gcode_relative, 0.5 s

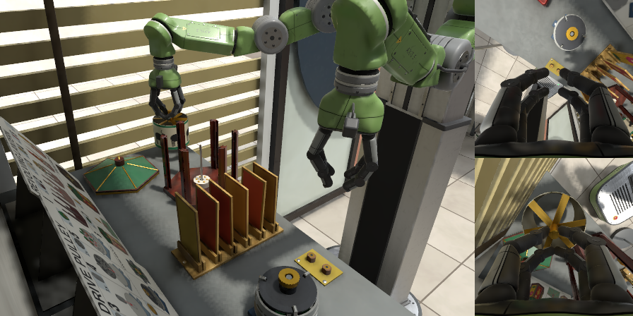R 542 -373 154, 0 -1 -100, -79 61 -1, 10, tips 18 -12 146, 18 14 146, -18 6 143, -18 -5 143. L 454 299 285, 0 0 -100, 71 -70 0, 15, tips 18 16 147, 18 -15 146, -18 -15 147, -18 15 147. Base. Camera 841 677 610, -40 -77 -50, -89 46 1

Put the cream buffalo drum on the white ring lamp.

T1 G91 G1 X-1.0 Y22.6 Z116.9 A0.2 B-0.1 C-36.7 S0.0
T1 M100 (thumb) 0.0 -2.0 2.2
T1 M100 (index) 0.0 3.8 2.9
T1 M100 (middle) 0.0 3.6 2.6
T1 M100 (ring) 0.0 -2.7 1.8
T2 G91 G1 X0.0 Y0.0 Z0.0 A0.0 B0.0 C0.0 S15.6
